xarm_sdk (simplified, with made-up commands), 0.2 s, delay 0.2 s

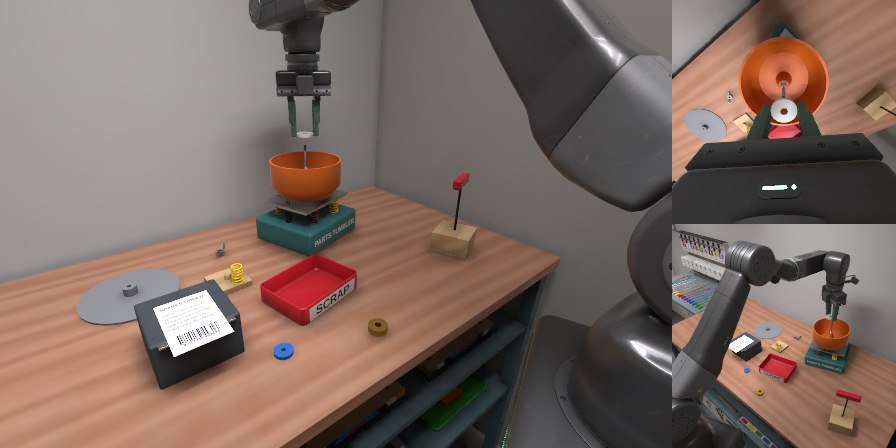R 686 -280 260, 0 0 -100, -71 -70 0, 36. Base. Camera 183 348 402, 50 -76 -42, -83 -56 0
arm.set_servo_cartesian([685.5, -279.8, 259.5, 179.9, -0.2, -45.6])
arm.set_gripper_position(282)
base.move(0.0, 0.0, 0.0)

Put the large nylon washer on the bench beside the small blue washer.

arm.set_servo_cartesian([624.3, -216.0, 270.1, 179.9, 0.0, -45.5])
arm.set_gripper_position(208)
base.move(0.0, 0.1, 0.0)
